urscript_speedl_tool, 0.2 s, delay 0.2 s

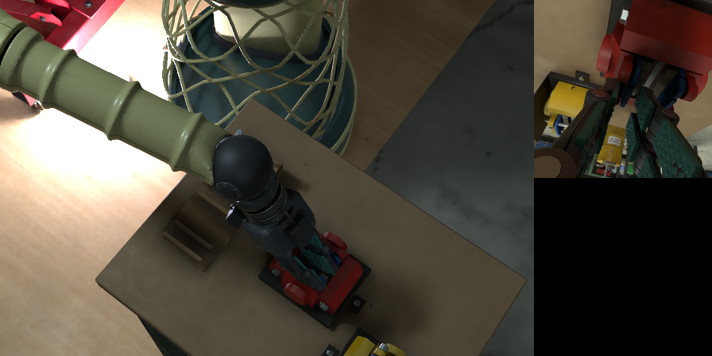R 63 1129 345, 45 83 -34, 60 1 80, 20. Camera 1226, -1 92 40, 100 1 0

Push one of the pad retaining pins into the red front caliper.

speedl(in_tool([-0.043, 0.008, -0.080, 0.02, 0.00, 0.04]), a=5)
rq_move(203)
